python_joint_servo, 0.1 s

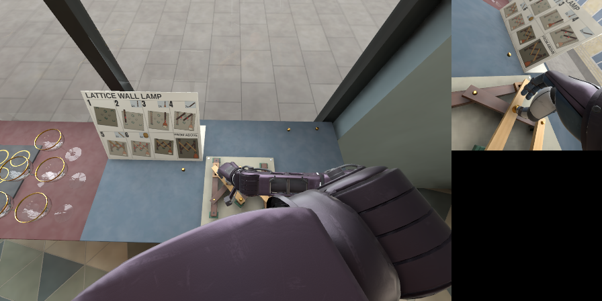R joints 2 46 -59 119 -7 -56 58, 312 -110 76, 0 0 -100, 96 28 0, 22, tips 12 22 104, 20 57 105, 5 57 105, -8 34 53, -18 33 47. Torso joints 848. Base. Head -22 63. Camera 108 -27 749, 42 -17 -89, -38 -92 0
arm.servo_j([0.041, 0.795, -1.028, 2.077, -0.126, -0.986, 1.017])
arm.gripper.move(0.022)
arm.move_thumb(0.012, 0.022, 0.104)
arm.move_index(0.020, 0.057, 0.105)
arm.move_middle(0.005, 0.057, 0.105)
arm.move_ring(-0.008, 0.034, 0.053)
arm.move_little(-0.018, 0.033, 0.047)
torso.move(0.848)
base.move(0.000, 0.000, 0.000)
head.move(-0.390, 1.098)

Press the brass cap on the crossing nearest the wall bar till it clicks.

arm.servo_j([0.056, 0.781, -1.028, 2.052, -0.114, -0.977, 1.008])
arm.move_index(0.020, 0.056, 0.105)
arm.move_ring(-0.008, 0.033, 0.055)
arm.move_little(-0.018, 0.034, 0.047)
